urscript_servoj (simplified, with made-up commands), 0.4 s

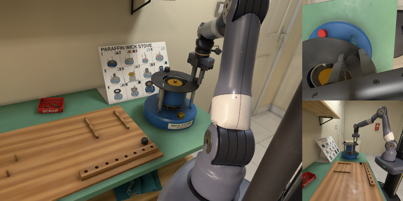R joints 50 31 78 0 71 49, 360 -361 216, 0 0 -100, -99 16 0, 28. Torso joints 497. Base. Camera -44 524 650, 51 -69 -51, -77 -64 10
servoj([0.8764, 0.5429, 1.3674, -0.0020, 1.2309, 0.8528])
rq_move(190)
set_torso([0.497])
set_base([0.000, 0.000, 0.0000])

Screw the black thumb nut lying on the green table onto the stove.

servoj([0.8783, 0.5453, 1.3683, 0.0079, 1.2261, 1.6728])
rq_move(208)
